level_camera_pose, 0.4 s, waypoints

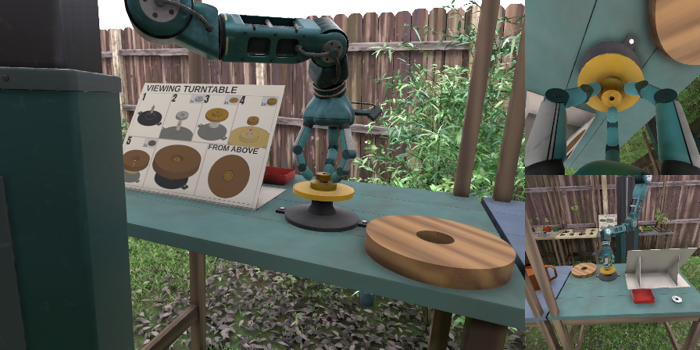R 126 144 678, -2 100 -4, -42 -4 -91, 43, tips 0 -30 152, 26 15 152, -27 15 153. Base. Camera 239, 1 22 98, 100 -3 0
R532536419498600496458496409043t500500500i500500500m500500500 B500500500

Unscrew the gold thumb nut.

R532536419499600496464496407021t500512500i489494500m512493500
